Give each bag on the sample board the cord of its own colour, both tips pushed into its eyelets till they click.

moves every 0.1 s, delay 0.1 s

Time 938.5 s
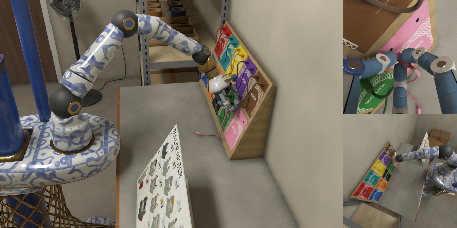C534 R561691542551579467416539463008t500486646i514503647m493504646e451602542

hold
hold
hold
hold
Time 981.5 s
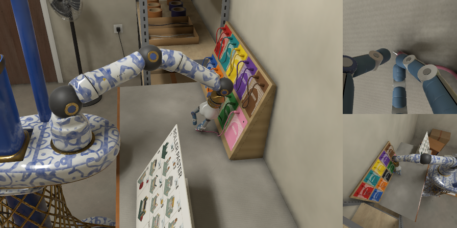C534 R531729563466592520579539453008t500477647i503501649m491504647e472634541

R488503489497503501500t500504500i512508498m493505500
R491492488495502495500i514509498
R493484489493502491500t500503500i513508498
R495481490492502490500m496502500
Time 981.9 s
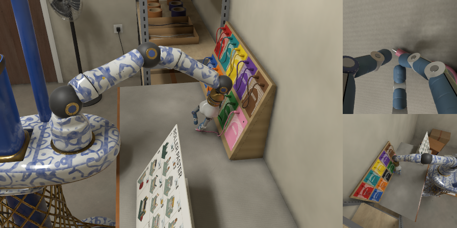C534 R532726563471594518581534452014t500480647i509505647m487507647e469629542

R496484491493501492500
R495494492496501496500
hold
hold
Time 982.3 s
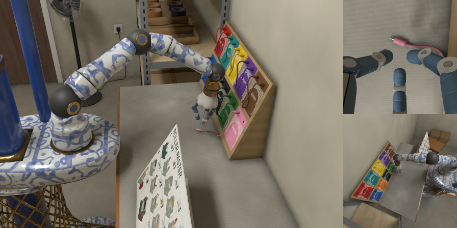C534 R533719561484598511584519450022t500481647i516510647m484509647e462620546

hold
R494502496
hold
R495502496499501501500
hold
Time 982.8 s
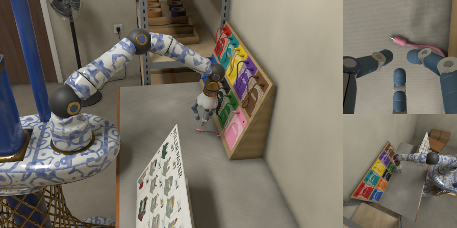C534 R533719561484598510584519450022t500481647i517510647m484509647e462620546

R495503496
hold
hold
R489517496502496508500
